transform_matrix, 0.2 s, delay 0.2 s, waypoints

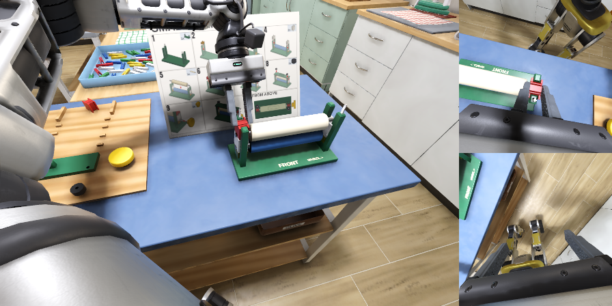R 297 -168 1120, 0 0 -100, 0 -100 0, 110. L 416 205 999, -40 -41 -82, -72 70 -1, 22. Base. Head 32 47. Camera 107 42 1266, 58 36 -73, 53 -85 0
right matrix: 1.000 0.000 0.000 0.297 0.000 -1.000 0.001 -0.168 0.000 -0.001 -1.000 1.120; gripper: 0.110
left matrix: -0.575 -0.715 -0.397 0.416 -0.584 0.699 -0.413 0.205 0.573 -0.006 -0.820 0.999; gripper: 0.022
base: 0.000 0.000 0.000
head: 0.559 0.821

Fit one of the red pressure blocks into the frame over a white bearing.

left matrix: -0.576 -0.709 -0.407 0.417 -0.581 0.705 -0.405 0.205 0.575 0.003 -0.818 0.999; gripper: 0.031
head: 0.556 0.821
